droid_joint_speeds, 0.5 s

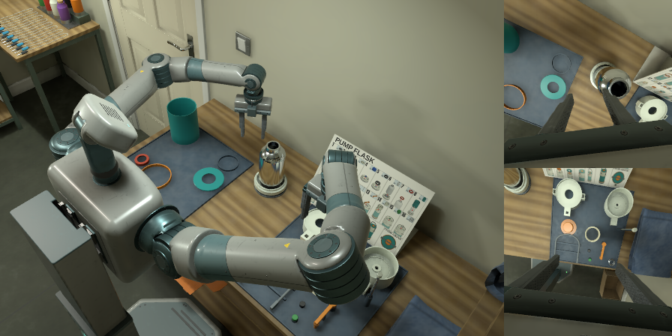R joints -12 125 15 123 119 -73 37, 436 -417 388, 0 0 -100, 0 -100 0, 128. L joints 92 21 -86 85 91 -94 99, 665 75 279, 1 0 -100, 57 -82 0, 66. Torso joints 781. Base. Camera -221 -744 1393, 50 46 -73, 69 -72 1

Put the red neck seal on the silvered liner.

[0.00, 0.00, 0.00, 0.00, 0.00, 0.00, 0.00, 0.00, -0.13, 0.60, -0.01, 0.62, -0.08, 0.07, 0.05, 0.46, 0.000, 0.000, 0.000, 0.000]
